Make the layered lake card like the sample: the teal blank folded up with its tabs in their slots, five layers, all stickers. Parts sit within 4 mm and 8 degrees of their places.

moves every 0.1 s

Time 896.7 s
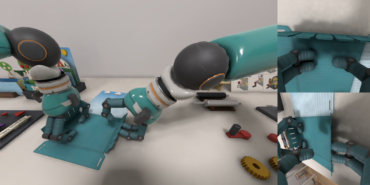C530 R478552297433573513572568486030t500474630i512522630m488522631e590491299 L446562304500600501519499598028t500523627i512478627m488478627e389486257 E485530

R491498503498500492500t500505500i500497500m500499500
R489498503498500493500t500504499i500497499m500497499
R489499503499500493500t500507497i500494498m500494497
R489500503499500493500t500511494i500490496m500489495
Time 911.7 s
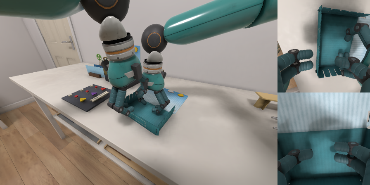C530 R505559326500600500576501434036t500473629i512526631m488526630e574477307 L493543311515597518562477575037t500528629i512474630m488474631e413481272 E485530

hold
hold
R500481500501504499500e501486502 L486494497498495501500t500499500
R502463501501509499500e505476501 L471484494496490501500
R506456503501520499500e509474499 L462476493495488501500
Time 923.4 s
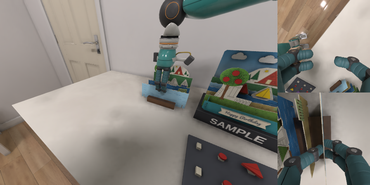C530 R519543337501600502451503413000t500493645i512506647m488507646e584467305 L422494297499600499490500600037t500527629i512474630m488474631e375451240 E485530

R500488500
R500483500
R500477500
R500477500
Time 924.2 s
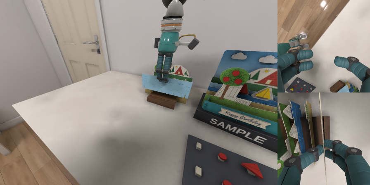C530 R519532337501600502451503413000t500493645i512506647m488507646e585462305 L422494297499600499490501600037t500527629i512474630m488474631e375451240 E485530

R503486493499493499500e503489498
R505472485498484499500e508482495
R507463481497479500500e511480493
R508461479496477500500
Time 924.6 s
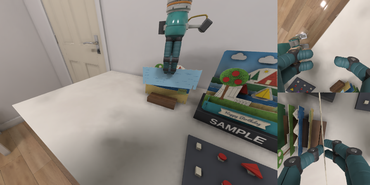C530 R521520331501600500473500404000t500493645i512506647m488507646e589456303 L422494297499600500490500600037t500527629i512474630m488474631e375451240 E485530

R508459479496476500500
R508458479497475500500
R508459479497476500500
R508459479496476500500
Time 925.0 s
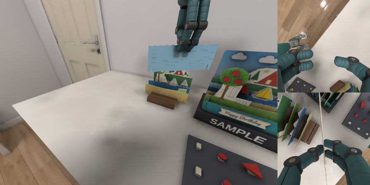C530 R525501321502600496510496401000t500493645i512506647m488507646e594448299 L422495297499600499490500600037t500527629i512474630m488474631e375451240 E485530

R507462481496478500500e506483492
R506468484497481501500
R504481491498489501500
hold
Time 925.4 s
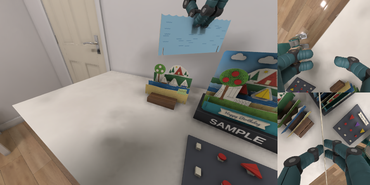C530 R527490316502600494532493406000t500493645i512506647m488507646e596443296 L422495297499600499490500600037t500527629i512474630m488474631e375451240 E485530

hold
hold
hold
B500500495
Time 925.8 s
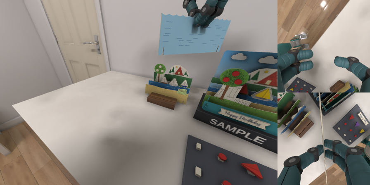C530 R527490316502600493532493405000t500493645i512506647m488507646e596443296 L422495297499600499490500600037t500527629i512474630m488474631e375451240 E485530

B500500487
B500500478
B500500469
B500500460
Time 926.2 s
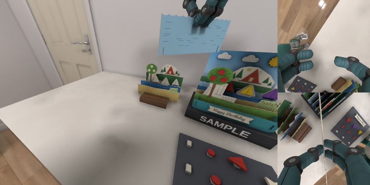C530 R527490316502600493532493405000t500493645i512506647m488507646e595443297 L422495297499600499490500600037t500527629i512474630m488474631e374451238 E485530

B500500452
B500501445
B500501439
B500500433
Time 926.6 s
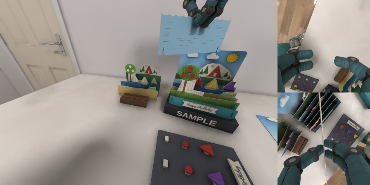C530 R527490316502600493532493405000t500493645i512506647m488507646e594443298 L422495297499600499490501600037t500527629i512474630m488474631e374451237 E485530

Rm500489495 B500500428
B500500425
B500501421
B500501419
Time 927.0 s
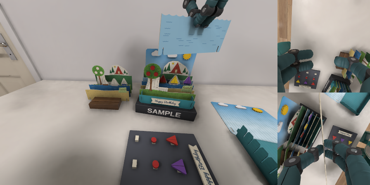C530 R527490316502600493532493405000t500493645i512506647m488507646e593443299 L422495297499600499490501600037t500527629i512474630m488474631e374451236 E485530

B500501419
B500500420
B501500421
B501500424
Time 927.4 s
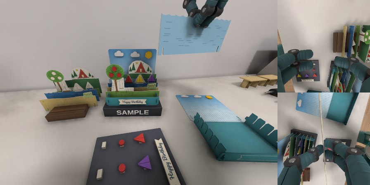C530 R527490316502600493532493405000t500493645i512506647m488507646e593443299 L422495297499600499490501600037t500527629i512474630m488474631e374451237 E485530

B500501428
R499500500500500499500 B500501432
B500500438
B500500445
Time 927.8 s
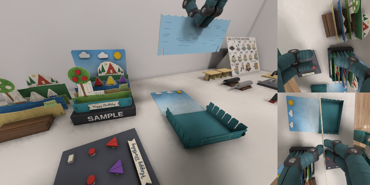C530 R527490316503600493532493405000t500493645i512506647m488507646e594443298 L422495297499600499490501600037t500527629i512474630m488474631e374451238 E485530

R501500500 B500500451
B500500459
B500500467
B500500476
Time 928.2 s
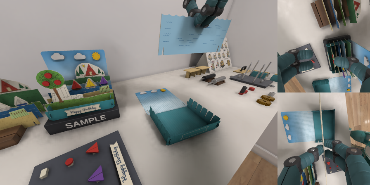C530 R527490316503600493531493405000t500493645i512506647m488507646e595443297 L422495297499600499490501600037t500527629i512474630m488474631e374451239 E485530

B500500485
hold
hold
hold
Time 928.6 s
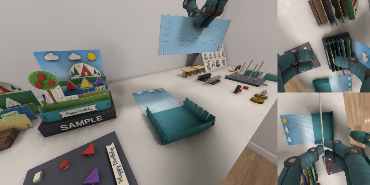C530 R527490316503600493532493405000t500493645i512506647m488507646e596443296 L422495297499600499490500600037t500527629i512474630m488474631e375451240 E485530

hold
hold
R500517500
R499534500
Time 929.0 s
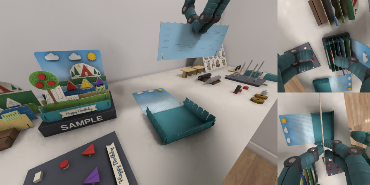C530 R527495316503600493531493405000t500493645i512506647m488507646e596444296 L422495297499600500490500600037t500527629i512474630m488474631e375451240 E485530

R499545501t500513494
R499548502
R499549501501500501500e502519503
R499547500e501518502
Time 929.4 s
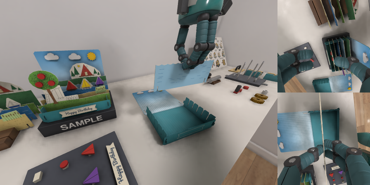C530 R526516316503600494532493405000t500493645i512506647m488507646e597453298 L422495297499600499490501600037t500527629i512474630m488474631e375451240 E485530

R500542500e500518503
R499533501e499515502
R500520500
hold
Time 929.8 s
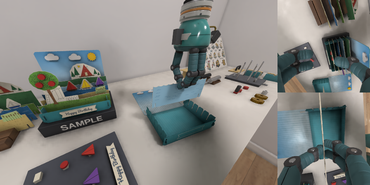C530 R526528316502600494532494405000t500493645i512506647m488507646e596459299 L422495297499600500490500600037t500527629i512474630m488474631e375451240 E485530

hold
hold
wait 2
R498503500500499500500
R496507500
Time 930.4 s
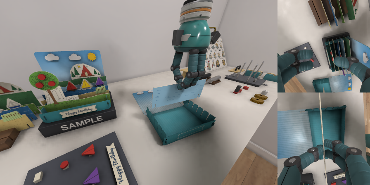C530 R526529316502600494532494406000t500493645i512506647m488507646e596460299 L422495297499600499490500600037t500527629i512474630m488474631e375451240 E485530

R496509500
R497509500
R498511500
R499513500
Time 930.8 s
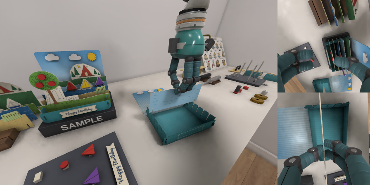C530 R525533316502600494533493406000t500493645i512506647m488507646e595462300 L422495297499600499490500600037t500527629i512474630m488474631e375451240 E485530

R500515500
R500515501
R500515500
R500514500
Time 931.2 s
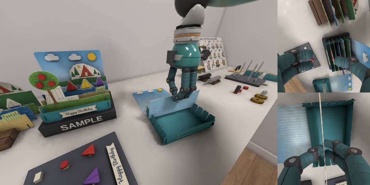C530 R524540316502600494533493406000t500493645i512506647m488507646e594466301 L422495297499600499490500600037t500527629i512474630m488474631e375451240 E485530

R500511500
R500509500
R500508500
R500507500
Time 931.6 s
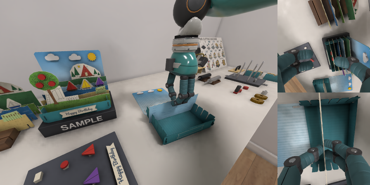C530 R524544316502600494533493406000t500493645i512506646m488507646e594468301 L422495297499600500490500600037t500527629i512474630m488474631e375451240 E485530

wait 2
Rm500488494
hold
Rt500510496i500491497m500491496
Rt500503499i500497499m500497499
Rt500499500i500501500m500501500
Rt500498500i500502500m500502500
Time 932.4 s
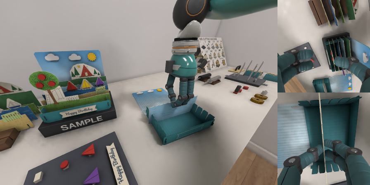C530 R524545316502600494533494406000t500492646i512508647m488508647e594468301 L422495297499600499490500600037t500527629i512474630m488474631e375451240 E485530

Rt500497500i500503500m500503500
Rt500496500i500504500m500504500
Rt500495500i500505500m500504500
hold
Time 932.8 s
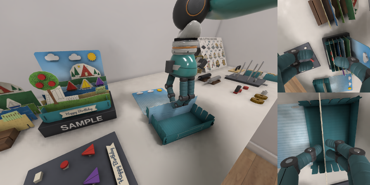C530 R524545316502600494533494406008t500487646i512512647m488512646e594468301 L422495297499600499490500600037t500527629i512474630m488474631e375451240 E485530

hold
hold
R500499500
R500494500
R500488501
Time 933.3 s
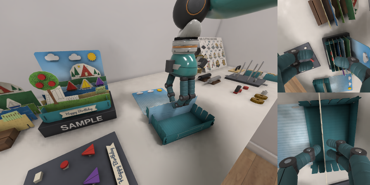C530 R524544316502600494533494406010t500486646i512513647m488513646e594468301 L422495297499600499490500600037t500527629i512474630m488474631e375451240 E485530

R500479501
R500474501
R499482501
hold
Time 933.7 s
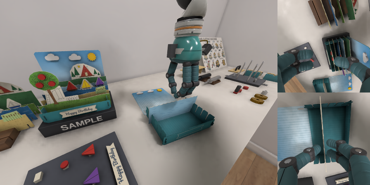C530 R524535317502600494533494406010t500486646i512513647m488513646e594464300 L422495297499600500490500600037t500527629i512474630m488474631e375451240 E485530

R500500500
hold
E502500
E518495
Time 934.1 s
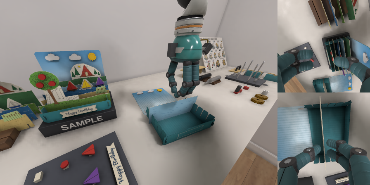C530 R525535316502600494532494405010t500486646i512513647m488513646e595464300 L422495298499600499491500600037t500527629i512474630m488474631e375451241 E486530

E546485
E579473
E609463
E627457
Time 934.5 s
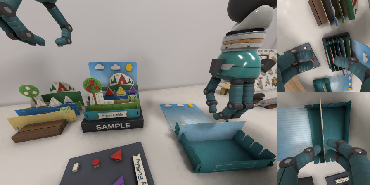C523 R552537301500600494498494400010t500486646i512513647m488513646e612466261 L450497318499600500525500597037t500527629i512474630m488474631e386453281 E505523

E631455
E620459
E594468
E559480
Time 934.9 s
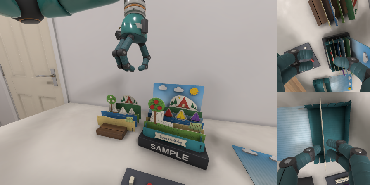C513 R579541264497600494451494413010t500486646i512513647m488513646e613469201 L497501329499600500568500573037t500527629i512474630m488474631e423457326 E534514

hold
R500500500501500500500
hold
hold
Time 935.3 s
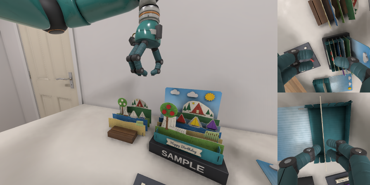C512 R581541259497600495445494417010t500486646i512513647m488513646e611470193 L504501328499600500573500569037t500527629i512474630m488474631e429457331 E538512

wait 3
Lt500505505i500495505m500495505
Lt500516513i500481514m500482513
Lt500533517i500465517m500465516
Lt500540510i500462510m500461510
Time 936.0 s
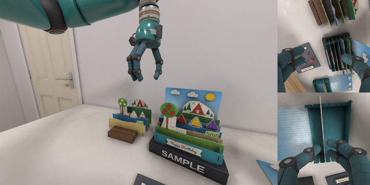C512 R581541259497600495445494417010t500486646i512513647m488513646e611470193 L504501328499600500573500569087t500551646i512447647m488447646e429457331 E538512

Lt500530503i500476503m500475503
Lt500517499i500486499m500486499
hold
hold
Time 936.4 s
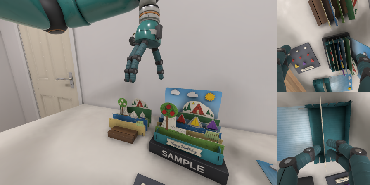C512 R581541259497600495445494417010t500486646i512513647m488513646e611470193 L504501328499600500573500569126t500575646i512427647m488427646e429457331 E538512

R503483501e500488499 L496507516500496500500t500496500i500503500m500504500
R506465502501500499500e500479496 L493515534501491500500t500488500i500512500m500512500
R507453504502500499500e499476495 L490520544501488499500i500512500m500512500
R507450504502500499500 L489521547501488499500t500490499i500511499m500511499
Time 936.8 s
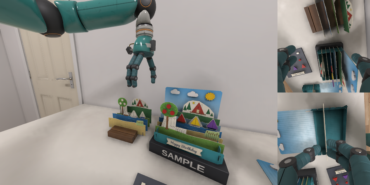C512 R584525260498600497445497417010t500486646i512513647m488513646e611462192 L500508343500600501563500578109t500564646i512438647m488438647e427460331 E538512

R509449504502500499500 L489521548501487499500t500493500i500511500m500511500
R509450503502500499500 L489521548501487499500t500494500i500511500m500512500
R507454503501500499500 L489521548502487499500t500494500i500512500m500513500
R506460503501500499500 L490521547502488499500t500494500i500511500m500512500
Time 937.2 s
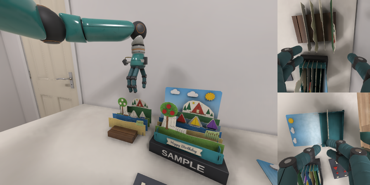C512 R587504262500600500445500417010t500486646i512513647m488513646e610454190 L495517364501600502546498589087t500556646i512452647m488453647e426465331 E538512

R504476502 L491519541501489499500t500492500i500512500m500512500
L493515533501491499500t500492500i500512500m500512500
L496508518t500491500i500512500m500512500
L499502506501499500500t500491500i500512500m500512500
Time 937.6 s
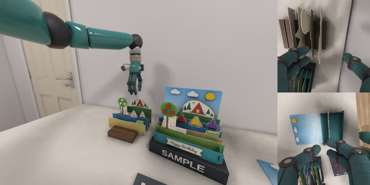C512 R588500262500600500445500416010t500486646i512513647m488513646e609452190 L493522376501600502537497593063t500546646i512465647m488467647e429468332 E538512

Lt500491500i500512500m500512500
Lt500491500i500512500m500512500
Lt500488500i500506500m500505500
R500500500 Lt500488500i500506500m500504500
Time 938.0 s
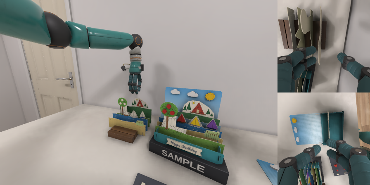C512 R588500262500600500445500416010t500486646i512513647m488513646e609452190 L493522376501600503537497593040t500534646i512477647m488478647e429468332 E538512

Lt500487500m500502500
Lt500498499i500502500
Lt500490497i500509498m500509498
L500502499t500495500i500501500m500501500
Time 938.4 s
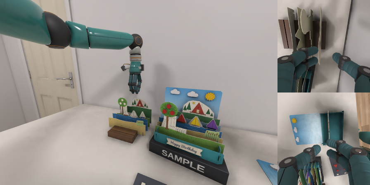C512 R588500262500600500445500416010t500486646i512513647m488513646e609452190 L493522376501600503537497593024t500524645i512483646m488483646e429468332 E538512

L498509495t500492498i500505498m500504498
L497517491500499500500t500500501i500496501m500497501e492503499
L497521493t500500501m500497501
L498522496t500501501
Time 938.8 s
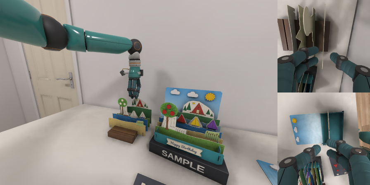C512 R588500262500600501445500416010t500486646i512513647m488513646e609452190 L492530373501600503536496593023t500521645i512481647m488481646e427470332 E538512

L500520498
L501513500
L500506500
hold
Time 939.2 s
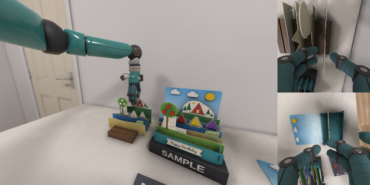C512 R588500262500600500445500416010t500486646i512513647m488513646e609452190 L492535373501600503536497593024t500521645i512480647m488480647e426473332 E538512

hold
Lt500496500i500505500m500504500
Lt500495500i500506500m500505500
Lt500495500i500506500m500505500
Lt500495500i500506500m500505500
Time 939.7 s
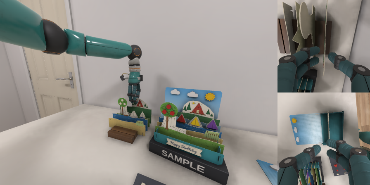C512 R588500262500600500445500416010t500486646i512513647m488513646e609452190 L492535373501600503536497593015t500517645i512485647m488484647e426473332 E538512

Lt500495500i500506500m500505500
Lt500495500i500506500m500505500
Lt500495500i500506500m500505500
Lt500495500i500506500m500505500
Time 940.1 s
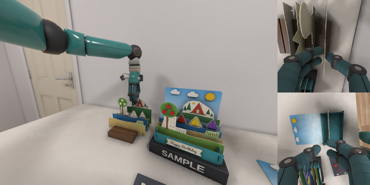C512 R588500262500600500445500417010t500486646i512513647m488513646e609452190 L492535373501600503536497593003t500511645i512491647m488490647e426473332 E538512

Lt500495500m500506500
L500497500t500498499i500503498m500502499
L500494500t500493496i500507496m500505497
L501489500t500488493i500511494m500508495
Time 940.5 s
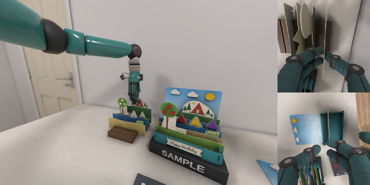C512 R588500262500600500445500417010t500486646i512513647m488513646e609452190 L492533373501600503536497593000t500509645i512494647m488493646e426472332 E538512

L501485500t500486492i500512494m500509495
L500479500t500487494m500509496
L499476500t500487494
L500484500
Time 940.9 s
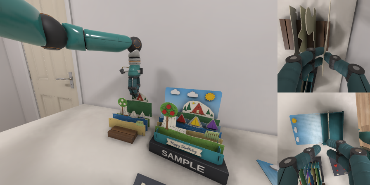C512 R588500262500600500445500416010t500486646i512513647m488513646e609452190 L492525373501600503536497593000t500507644i512494646m488493646e426469332 E538512

L500494500
hold
hold
L500482500
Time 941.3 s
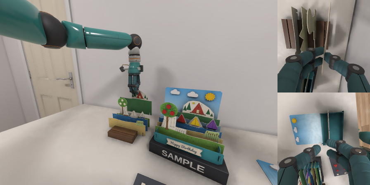C512 R588500262500600500445500416010t500486646i512513647m488513646e609452190 L492523373501600503536497593000t500507644i512494646m488493646e426468332 E538512

L500464500
L500456500e504479499
L500462500
L500476500
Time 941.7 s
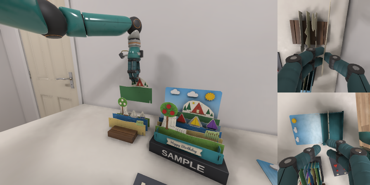C512 R588500262500600500445500417010t500486646i512513647m488513646e609452190 L492505373502600503536496593000t500507644i512494646m488493646e428461331 E538512

L501492500
hold
L500500500
hold
B500497492
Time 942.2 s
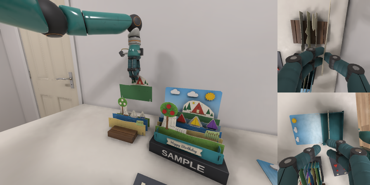C512 R588500262500600500445500416010t500486646i512513647m488513646e609452190 L492504373501600503536497593000t500507644i512494646m488493646e428460331 E538512

B499492479
B499486464
B499481452
B498476441
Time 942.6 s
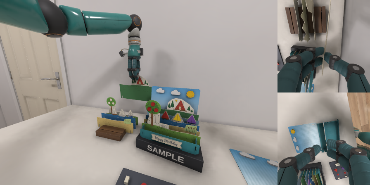C512 R588500262500600500445500417010t500486646i512513647m488513646e609452190 L492504373502600503536497593000t500507644i512494646m488493646e428460331 E538512

B497473433
B497472429
B497472428
B497473430
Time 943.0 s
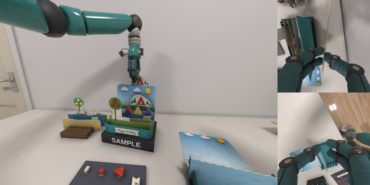C512 R588500262500600501445500417010t500486646i512513647m488513646e609452190 L492504373501600503536497593000t500507644i512494646m488493646e428460331 E538512

B497475435
B498478445
B498483456
B499488469
